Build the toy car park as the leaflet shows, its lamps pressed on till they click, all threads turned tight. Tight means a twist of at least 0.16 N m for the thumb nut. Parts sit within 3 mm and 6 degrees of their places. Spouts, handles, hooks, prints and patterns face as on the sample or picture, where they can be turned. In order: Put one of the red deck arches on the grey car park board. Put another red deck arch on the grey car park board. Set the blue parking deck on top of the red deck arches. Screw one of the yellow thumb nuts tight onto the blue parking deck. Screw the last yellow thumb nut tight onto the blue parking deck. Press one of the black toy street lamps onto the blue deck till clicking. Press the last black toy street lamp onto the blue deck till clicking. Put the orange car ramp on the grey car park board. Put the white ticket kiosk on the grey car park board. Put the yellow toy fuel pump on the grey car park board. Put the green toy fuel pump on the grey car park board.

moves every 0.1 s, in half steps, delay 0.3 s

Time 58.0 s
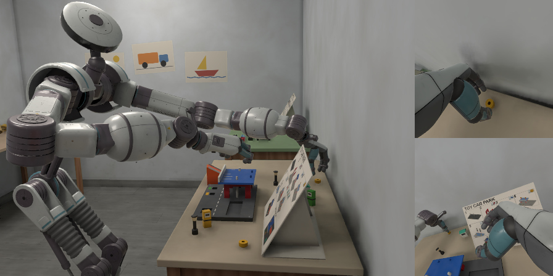C511 R517585603533559574591500459049t521523653i530593654m506593654e382546506 L619632706504600503421505439048t521476653i530408654m506408654e491568739

L500540502502494500500t500495500i500505500m500505500
L502540502500494500500t500492500i500508500m500508500
L500536500t500489500i500510500m500510500
R500500500 L500528502t500490500i500511500m500511500
L498516500t500492500i500504500m500505500
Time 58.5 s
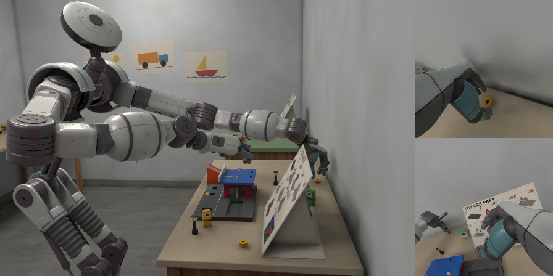C511 R517585603533559574591500459049t521523653i530593654m506593654e382546506 L619636706504600504423506437045t521475653i530410654m506410654e491569735

L500506500t500498500i500505500m500504500
Lt500497499i500504499m500502499
Lt502484495i500513496m500507497
Lt503471489i500519493m500510495
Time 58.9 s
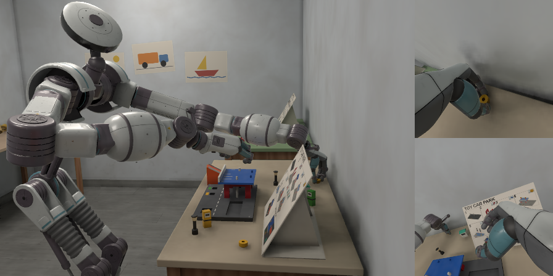C511 R517585603533559574591500459049t521523653i530593654m506593654e382546506 L619642706504600504424505436023t521464653i530421655m506421655e491571732

Lt503471489
Lt503471489i499519493m501511496
Lt503472490
L500498500t503473490
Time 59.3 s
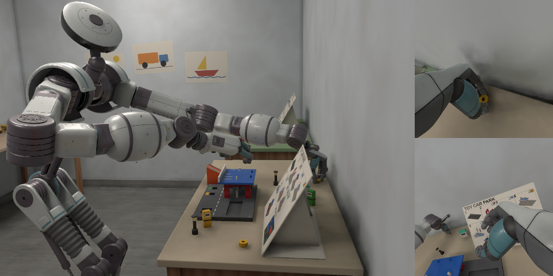C511 R517585603533559574591500459049t521523653i530593654m506593654e382546506 L619642706504600504424505436019t522462652i530423654m506423654e490571732

L498484500t503475491i499518493m500510496
L494466500t503477492i499516494
L474446495500506500500t503478493i499515495m501509497e496496566
L449436489500512500500t502479493m501508497e486502597
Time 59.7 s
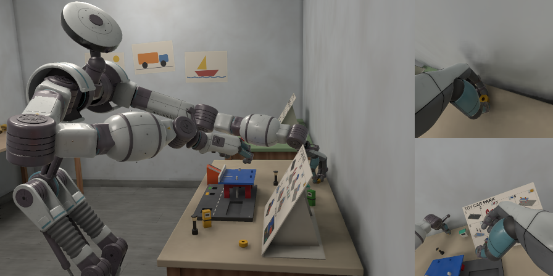C511 R517585603533559574591500459049t521523653i530593654m506593654e382546506 L619642706504600504424506436018t521461652i531423654m506423654e490571732

L423440488500516500500t502480494i499514496e475512615
L407448485500520502500t502481494i499513496e467514612
L397462482500522502500m501507497e464516604
L397466480498524502500t502482495i499512496e465512592
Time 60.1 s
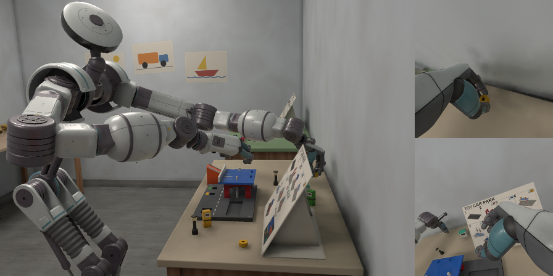C511 R518585603533559574591500459049t521523653i530593654m506593654e382546506 L612631705505600505420507440018t522462652i531423654m506423654e488572750

L395472480498524504500e465508582
L393474480500524504500e466504574
L393476480500524504500m500507498e468502566
L393474480500522504500e468500562
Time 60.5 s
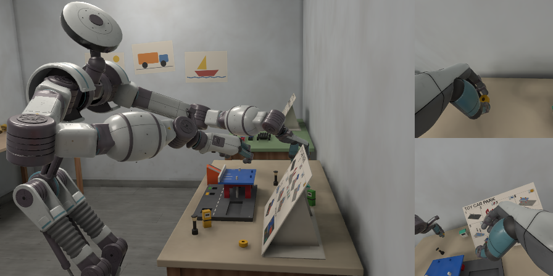C511 R517585603533559574591500459049t521523653i530593654m506593654e382546506 L594624702506600504413507451019t521462652i531423654m506423654e482574766

L393474480500522504500e469498556
L393476478500524502500e469496552
L395474478498524502500e471494548
L395478480500524504500t502483495i499511496m501506497e473494545
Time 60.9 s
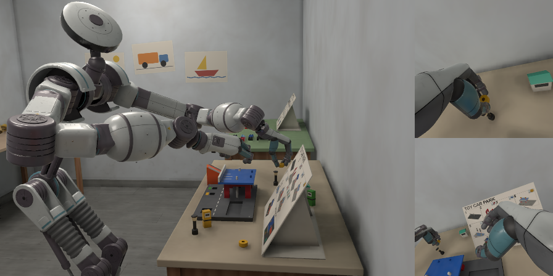C511 R517585603533559574591500459049t521523653i530593654m506593654e382546506 L572619698506600503406507466019t521462653i531423654m506423654e475575780

L399480480500522504500t502484495e476494539
L401484480500522502500i499510497e478494535
L407490481500520502500t502483495i499511497e478498531
L415498483500518502500t503480494i499512496m500507498e481500525
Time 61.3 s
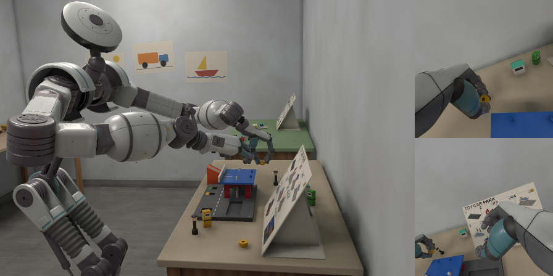C511 R517585603533559574591500459049t521523653i530593654m506593654e382546506 L548613693506600502401506484019t521462653i530423654m506423654e468574793

L439512486500514504500t503479493i499514495
L464522492500508504500
L486518495t503480494i499513496
hold
